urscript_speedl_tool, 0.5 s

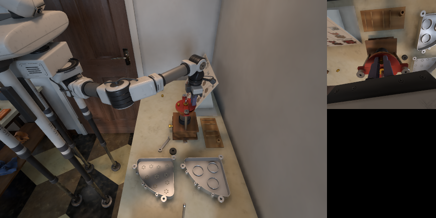R 133 556 663, 0 100 -1, 13 -1 -99, 12. Base. Camera 786, -3 67 74, 100 5 0

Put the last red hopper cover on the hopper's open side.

speedl(in_tool([-0.004, -0.001, 0.015, 0.00, 0.00, 0.00]), a=5)
rq_move(255)
set_base([0.000, 0.000, 0.000])
